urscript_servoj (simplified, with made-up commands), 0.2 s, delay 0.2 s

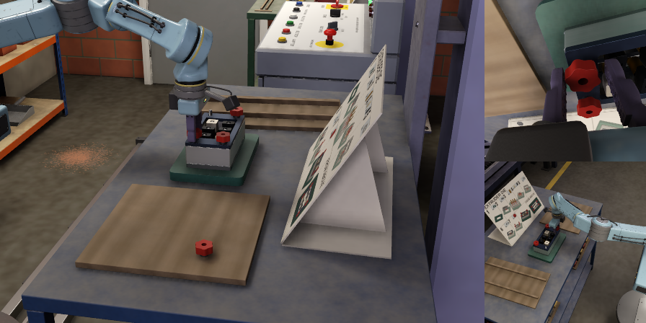R joints -31 76 -75 67 41 98 118, 709 24 100, 0 0 -100, 2 100 0, 37. Torso joints 576. Base. Camera 1025 -1158 615, -16 89 -43, 98 18 0
servoj([-0.5346, 1.3267, -1.3057, 1.1735, 0.7195, 1.7185, 2.0558])
rq_move(123)
set_torso([0.576])
set_base([0.000, 0.000, 0.0000])

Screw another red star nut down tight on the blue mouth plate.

servoj([-0.4611, 1.2414, -1.0792, 1.0810, 0.5678, 1.5862, 1.3270])
set_base([0.000, 0.000, -0.0001])
